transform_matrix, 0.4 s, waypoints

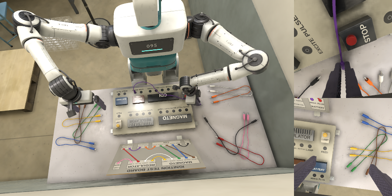R 383 -333 259, 0 0 -100, 0 -100 0, 128. L 326 257 29, 12 40 -91, -96 27 0, 9. Base. Camera 653 -1 1017, -37 -6 -93, 6 99 -9
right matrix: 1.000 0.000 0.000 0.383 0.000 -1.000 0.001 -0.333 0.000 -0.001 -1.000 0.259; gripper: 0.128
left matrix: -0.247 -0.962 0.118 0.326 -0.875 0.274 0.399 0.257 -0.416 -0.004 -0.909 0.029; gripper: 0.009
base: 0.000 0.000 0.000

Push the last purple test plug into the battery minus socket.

left matrix: -0.250 -0.962 0.111 0.326 -0.880 0.274 0.389 0.255 -0.405 -0.001 -0.914 0.047; gripper: 0.000
